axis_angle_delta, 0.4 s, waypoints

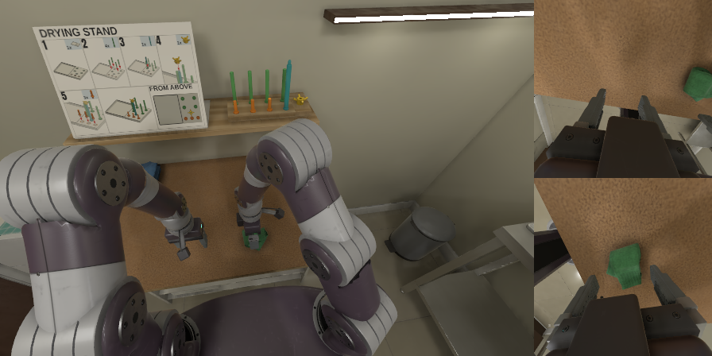R 356 -12 874, 0 0 -100, 100 -2 0, 93. L 330 182 898, 0 0 -100, 0 -100 0, 60. Base. Camera 19 -11 1538, 66 -10 -75, -15 -99 0

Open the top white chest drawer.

right position: -0.3 0.1 -5.8; rotation: 0.83 -0.56 0.04 0.2
left position: 0.0 0.0 0.0
base: 0.0 0.0 0.0
